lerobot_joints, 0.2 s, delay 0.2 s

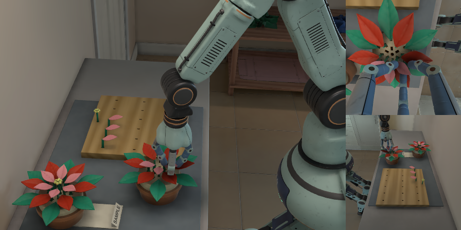R joints -14 14 124 -8 32 -131, 373 85 132, 5 -3 -100, -88 47 -6, 25, tips 0 -21 146, 17 10 147, -17 10 147. Torso joints 254. Base. Camera 318 1021 976, 5 -81 -59, -100 -7 2
{"j1.pos": -13.7, "j2.pos": 13.8, "j3.pos": 123.7, "j4.pos": -8.4, "j5.pos": 31.7, "j6.pos": -131.3, "grip.pos": 17, "thumb_x.pos": 0.0, "thumb_y.pos": -21.3, "thumb_z.pos": 146.4, "index_x.pos": 17.1, "index_y.pos": 10.1, "index_z.pos": 146.6, "middle_x.pos": -17.4, "middle_y.pos": 9.7, "middle_z.pos": 146.9, "t1.pos": 254.2, "forward.pos": 0.0, "left.pos": 0.0, "turn_left.pos": 0.0}

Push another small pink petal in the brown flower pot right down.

{"j1.pos": -13.3, "j2.pos": 15.1, "j3.pos": 123.2, "j4.pos": -6.9, "j5.pos": 31.9, "j6.pos": -133.0, "grip.pos": 17, "thumb_x.pos": 0.0, "thumb_y.pos": -20.3, "thumb_z.pos": 147.6, "index_x.pos": 17.2, "index_y.pos": 10.1, "index_z.pos": 146.3, "middle_x.pos": -17.8, "middle_y.pos": 9.8, "middle_z.pos": 147.0, "t1.pos": 253.8, "forward.pos": 0.1, "left.pos": 0.0, "turn_left.pos": 0.0}
